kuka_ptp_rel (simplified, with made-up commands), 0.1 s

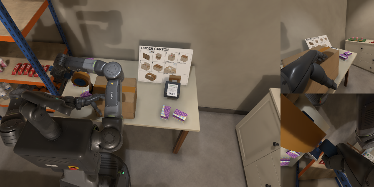R joints 104 -1 -94 80 -90 56 86, 491 194 1150, 80 35 -49, -60 36 -72, 0, tips 36 66 101, 20 36 72, 5 33 72, -9 29 69, -22 29 69. L joints 64 32 -89 131 -163 42 -87, 306 -108 1039, -10 -66 -75, -80 50 -33, 94, tips 15 8 124, 21 -101 126, 4 -101 125, -12 -102 121, -28 -100 105. Torso joints 374. Base. Camera -281 -373 2047, 57 4 -82, 8 -100 0

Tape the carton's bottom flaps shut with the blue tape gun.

R: PTP_REL {A1 -0.28, A2 0.28, A3 -0.27, A4 0.39, A5 -0.33, A6 -0.32, A7 0.15}
R: SET_thumb({thumb_x -0.7, thumb_y -0.4, thumb_z 1.2})
L: GRIP(93.6)
